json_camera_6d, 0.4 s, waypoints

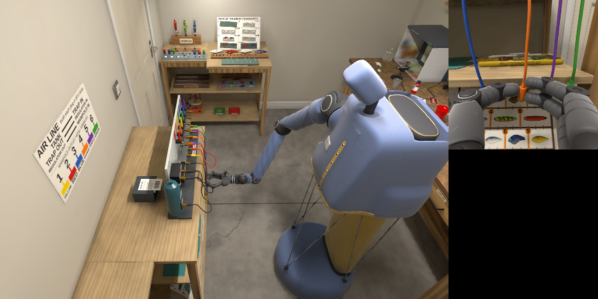R -130 227 2078, -100 4 1, -2 -61 79, 7, tips 0 -17 159, 15 12 160, -15 13 160. Base. Camera 2076, 0 -73 -69
{"arm": {"position": [-0.130, 0.227, 2.078], "rotation": [-0.038, -0.789, -0.613, -0.016, -0.613, 0.790], "gripper": 0.007, "thumb": [0.000, -0.017, 0.159], "index": [0.015, 0.012, 0.160], "middle": [-0.015, 0.013, 0.160]}, "base": [0.000, 0.000, 0.000]}

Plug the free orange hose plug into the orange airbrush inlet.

{"arm": {"position": [-0.085, 0.206, 2.055], "rotation": [-0.057, -0.754, -0.654, -0.075, -0.650, 0.756], "gripper": 0.000, "thumb": [0.000, 0.000, 0.148], "index": [0.015, -0.002, 0.152], "middle": [-0.015, -0.001, 0.152]}, "base": [0.000, 0.000, 0.000]}
